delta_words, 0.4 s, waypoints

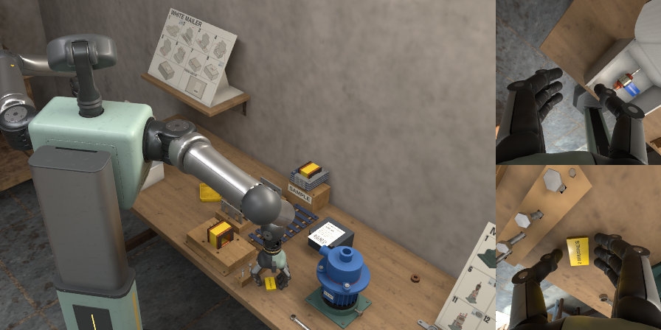R 96 1343 1223, 0 100 -1, 99 0 11, 49, tips 0 -34 144, 23 32 146, 0 33 146, -23 33 146. L -631 1190 1896, 2 100 6, 99 -2 -10, 50, tips 0 35 145, 23 -32 146, 0 -33 147, -23 -33 147. Base. Camera 2160, 1 58 81, 100 -2 0

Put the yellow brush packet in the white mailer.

R left 1 down 2 tipaway 0 close 16t500510500i500490500m500490500r500490501 L right 1 tipaway 0 open 1t500500500i500499500m500500500r500500501 B500500500
